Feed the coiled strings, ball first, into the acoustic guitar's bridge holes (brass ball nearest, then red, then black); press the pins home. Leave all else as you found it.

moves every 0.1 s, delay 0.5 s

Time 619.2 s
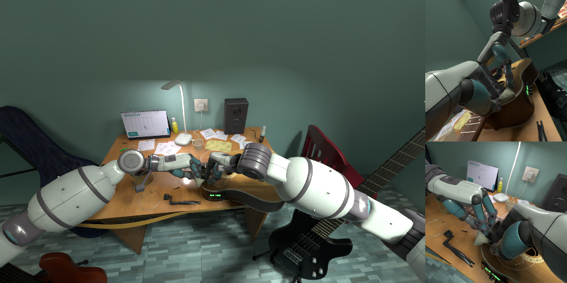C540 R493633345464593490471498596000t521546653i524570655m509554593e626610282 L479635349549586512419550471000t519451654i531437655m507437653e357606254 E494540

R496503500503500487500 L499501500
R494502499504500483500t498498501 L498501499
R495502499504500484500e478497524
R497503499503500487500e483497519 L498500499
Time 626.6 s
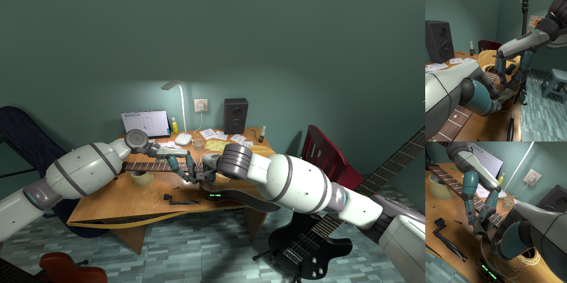C540 R492635345489599498471499596000t522549652i525567655m508555592e615610293 L472636348540577450419505441000t519450653i531436655m507437654e361596270 E494540

hold
hold
hold
hold
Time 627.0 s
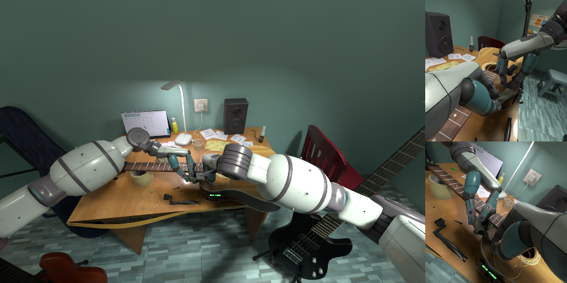C540 R492635345489599498471499596000t523549652i525567655m508555592e615610293 L471635348540574446419501441000t519450653i531436655m507437654e362596273 E494540

R501510500 L496500501506501499500
R501511500 L496499500513502498500
L495498499517502497500
L495498498518502497500e487501482
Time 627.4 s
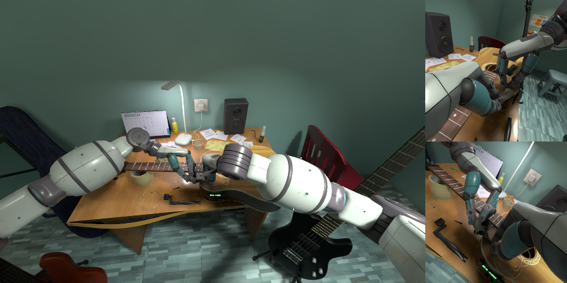C540 R492635345489599498471499596000t523549652i525567655m508555592e615610293 L472635348540574446419501441000t519450653i531436655m507437654e362596273 E494540

L495499498518502497500e487501481
L495499498518502497500
L495499499518502497500
L494499498518502497500
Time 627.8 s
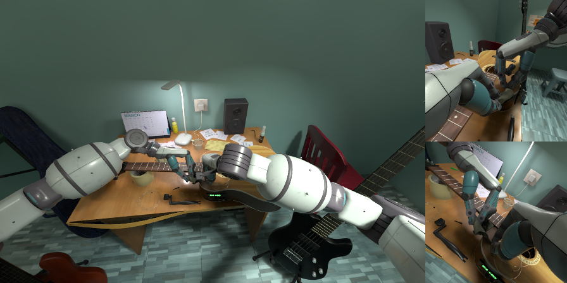C540 R492635345489599498471499596000t523549652i525567655m508555592e615610293 L471635348540578452419507442000t519450653i531436655m507437654e361596270 E494540

L494499499518502497500
L494500499518502497500
L495500498518502497500
L495500498518502497500e493506479
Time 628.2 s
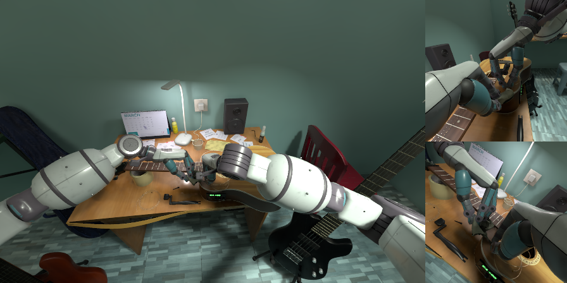C540 R492635345489599498471499596000t523549652i525567655m508555592e615610293 L471635348542586472418524448000t519450653i531436655m507437654e357597263 E494540

L496501498518502497500e494506479
L495501498518502497500
L495502498518502497500
L495501498518502497500
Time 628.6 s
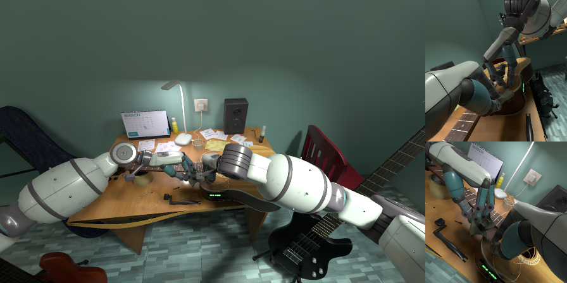C540 R492635345489599498470499596000t522549652i525567655m508555592e615610293 L470635348546589496418540460000t519451653i531436655m507437654e354600256 E494540

L495502498518502498500
L495502498518502498500
L494503499518502497500
L494502499517501497500e506518478
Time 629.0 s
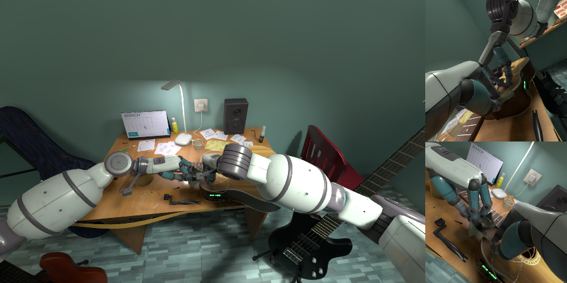C540 R492635345488599498470499596000t522549652i525567655m508555592e615610293 L470635347550585516419552473000t519450653i531436655m507437654e352603248 E494540

L495502500511501498500
L496500501505500500500
hold
L498500501
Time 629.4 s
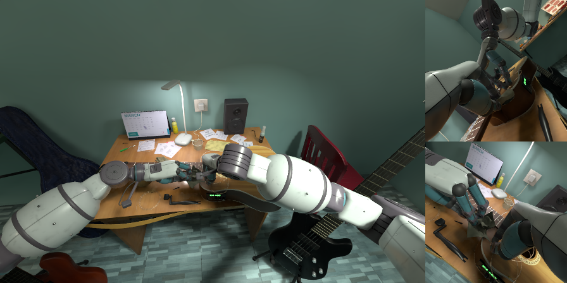C540 R492635345488599498470499596000t522549652i525567655m508555592e615610293 L470635347553578533420559487000t519450653i531436655m507437654e353610239 E494540

hold
hold
hold
hold
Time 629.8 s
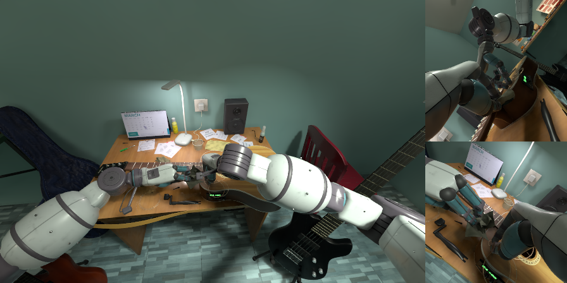C540 R492635345489599498470499596000t522549652i525567655m508555592e615610293 L469635347555570545422563498000t519451653i531436655m507437654e355615233 E494540

R501507500t499497501i499502501 L501500502500501500500
R500501499t499495501i499505501 L504499502
R501494499t499492501i499508500m500500501 L507498502499500501500
R502486500t499492500i499509500 L508496501496498502500
